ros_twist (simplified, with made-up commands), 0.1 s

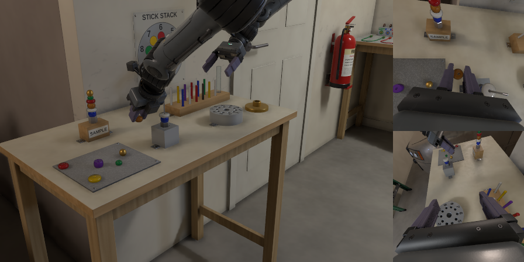R 442 -74 171, 17 81 -57, 98 -21 -1, 94. L 510 292 98, 61 -27 -75, -38 -93 2, 25. Base. Camera -189 1100 469, 48 -79 -37, -85 -52 -1

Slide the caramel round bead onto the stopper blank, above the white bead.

right_twist: {linear: {x: 0.000, y: 0.000, z: 0.000}, angular: {x: 0.00, y: 0.00, z: 0.00}}
right_gripper: {position: 0.094}
left_twist: {linear: {x: -0.096, y: -0.104, z: 0.182}, angular: {x: -0.11, y: 0.05, z: -0.04}}
left_gripper: {position: 0.015}
cmd_vel: {linear: {x: 0.000, y: 0.000}, angular: {z: 0.00}}
